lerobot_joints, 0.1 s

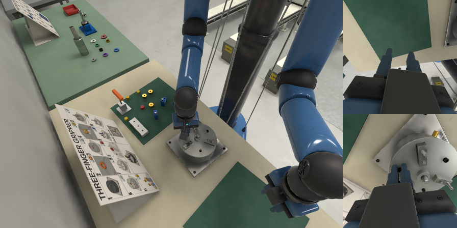R joints -37 19 69 0 -88 167, 452 71 94, 0 1 -100, -77 64 1, 9. L joints 27 19 93 0 -111 -56, 490 426 223, 0 0 -100, -48 -88 0, 35. Torso joints 834. Base. Camera 730 320 763, -37 -44 -82, -72 69 -5
{"right_j1.pos": -37.5, "right_j2.pos": 19.1, "right_j3.pos": 68.6, "right_j4.pos": 0.4, "right_j5.pos": -87.6, "right_j6.pos": 167.1, "right_grip.pos": 9, "left_j1.pos": 27.3, "left_j2.pos": 18.6, "left_j3.pos": 92.6, "left_j4.pos": 0.1, "left_j5.pos": -111.2, "left_j6.pos": -56.1, "left_grip.pos": 37, "t1.pos": 833.9, "forward.pos": 0.0, "left.pos": 0.0, "turn_left.pos": 0.0}

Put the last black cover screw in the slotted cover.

{"right_j1.pos": -37.4, "right_j2.pos": 19.1, "right_j3.pos": 68.7, "right_j4.pos": 0.4, "right_j5.pos": -87.7, "right_j6.pos": 167.2, "right_grip.pos": 25, "left_j1.pos": 27.3, "left_j2.pos": 18.6, "left_j3.pos": 92.6, "left_j4.pos": 0.1, "left_j5.pos": -111.2, "left_j6.pos": -56.1, "left_grip.pos": 37, "t1.pos": 834.0, "forward.pos": 0.1, "left.pos": -0.1, "turn_left.pos": 0.0}
